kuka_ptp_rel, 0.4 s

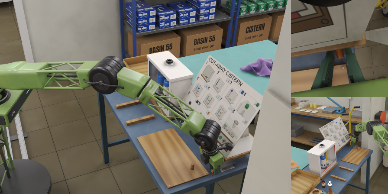R joints 16 72 47 14 52 -56, 1166 -275 787, 22 14 -97, 52 -85 0, 26. Torso joints 648. Base. Camera 961 -1389 1908, -7 83 -56, 100 9 0

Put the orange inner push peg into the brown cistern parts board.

PTP_REL {A1 -0.06, A2 0.39, A3 -0.45, A4 -0.03, A5 0.09, A6 0.10}
